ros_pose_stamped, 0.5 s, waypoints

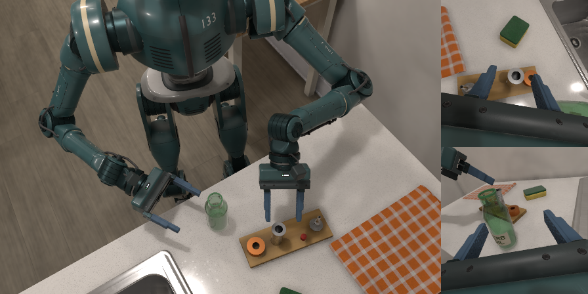R 460 -84 111, 62 76 -18, 78 -63 0, 95. L 540 137 142, 68 -16 -72, -22 -97 0, 60. Base. Camera 867 -47 1041, -52 8 -85, 22 98 -4
right_pose: {position: {x: 0.4597, y: -0.0840, z: 0.1107}, orientation: {x: -0.692, y: -0.330, z: -0.580, w: 0.274}}
right_gripper: {position: 0.0950}
left_pose: {position: {x: 0.5400, y: 0.1366, z: 0.1419}, orientation: {x: 0.921, y: -0.104, z: 0.372, w: 0.044}}
left_gripper: {position: 0.0599}
base: {forward: 0.0000, left: 0.0000, turn_left: 0.000}

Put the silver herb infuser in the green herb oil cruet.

right_pose: {position: {x: 0.4569, y: -0.0270, z: 0.1007}, orientation: {x: -0.682, y: -0.350, z: -0.573, w: 0.291}}
right_gripper: {position: 0.0900}
left_pose: {position: {x: 0.5539, y: 0.1254, z: 0.1079}, orientation: {x: 0.921, y: -0.109, z: 0.372, w: 0.046}}
left_gripper: {position: 0.0489}
base: {forward: -0.0003, left: 0.0003, turn_left: 0.000}
